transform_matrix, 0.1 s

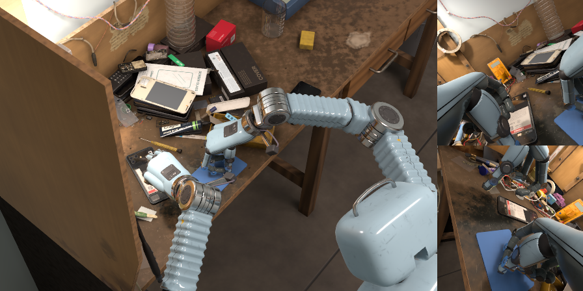R 703 -88 779, -17 -14 -97, 76 61 -22, 0, tips 23 77 127, 24 92 125, 5 62 78, -10 58 72, -21 58 67. L 758 48 831, 8 -17 -98, -98 19 -12, 66, tips 13 -20 126, 22 -103 116, 6 -103 123, -9 -63 72, -21 -61 62. Camera 79 683 2145, 39 -47 -79, -77 -64 0
right matrix: -0.627 0.760 -0.173 0.703 0.779 0.611 -0.141 -0.088 -0.001 -0.223 -0.975 0.779; gripper: 0.000; thumb: 0.023 0.077 0.127; index: 0.024 0.092 0.125; middle: 0.005 0.062 0.078; ring: -0.010 0.058 0.072; little: -0.021 0.058 0.067
left matrix: -0.202 -0.976 0.085 0.758 -0.968 0.186 -0.167 0.048 0.148 -0.116 -0.982 0.831; gripper: 0.066; thumb: 0.013 -0.020 0.126; index: 0.022 -0.103 0.116; middle: 0.006 -0.103 0.123; ring: -0.009 -0.063 0.072; little: -0.021 -0.061 0.062

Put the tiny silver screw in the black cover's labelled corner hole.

right matrix: -0.627 0.760 -0.174 0.703 0.779 0.611 -0.140 -0.088 0.000 -0.223 -0.975 0.779; thumb: 0.022 0.077 0.128; middle: 0.005 0.062 0.079; ring: -0.010 0.058 0.073; little: -0.019 0.058 0.067
left matrix: -0.244 -0.970 0.001 0.771 -0.967 0.243 -0.074 0.039 0.072 -0.019 -0.997 0.828; gripper: 0.073; thumb: 0.012 -0.019 0.125; index: 0.023 -0.111 0.118; middle: 0.006 -0.112 0.125; ring: -0.010 -0.063 0.071; little: -0.020 -0.061 0.062
